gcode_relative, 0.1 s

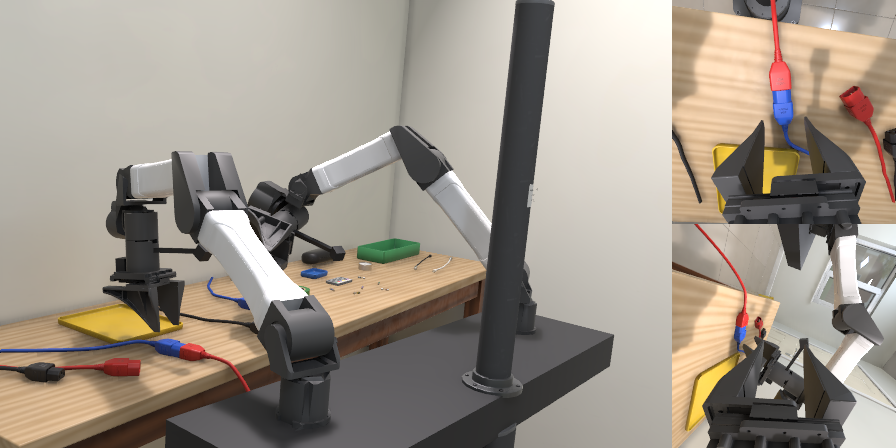R 414 23 159, -25 93 -28, -31 20 93, 54. L 486 195 55, -13 0 -99, -32 95 4, 54. Camera -497 936 439, 63 -76 -15, -76 -64 7

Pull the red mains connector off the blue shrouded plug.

T2 G91 G1 X-0.7 Y-0.7 Z-8.1 A-0.2 B-0.5 C0.4 S54.0
